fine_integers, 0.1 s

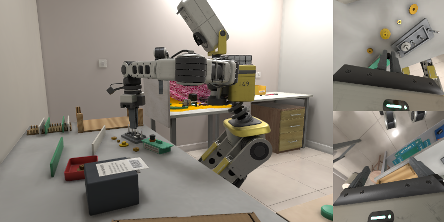R 310 -171 915, 0 0 -100, 0 100 0, 110. L 408 258 824, 0 0 -100, -31 -95 0, 10. Base. Camera 284 1124 1022, 0 -99 -17, -100 1 -2
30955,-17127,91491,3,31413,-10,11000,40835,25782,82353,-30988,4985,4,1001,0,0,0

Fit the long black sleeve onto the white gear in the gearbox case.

30952,-17133,91509,2,31413,-3,11000,40613,21783,82353,-29372,11063,-5,664,4,4,1
